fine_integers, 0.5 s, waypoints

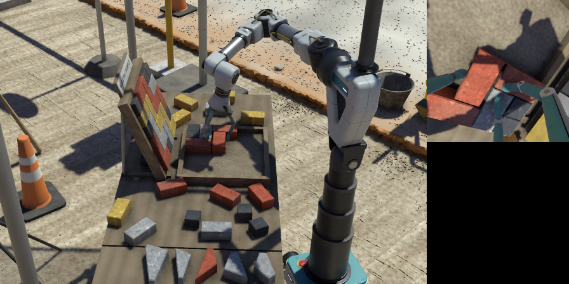R 413 -355 919, 21 -8 -97, 92 -32 23, 54, tips 0 -69 199, 13 8 199, -13 9 200. Base. Camera 931 1558 2288, -22 -79 -58, -96 27 0
41333,-35528,91896,23981,17128,1896,5390,0,-6880,19929,1278,820,19869,-1327,904,19971,0,0,0

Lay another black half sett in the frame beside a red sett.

45399,-26255,94515,27567,12114,1986,4889,0,-6323,19927,1254,866,19805,-1327,819,19887,11,20,4
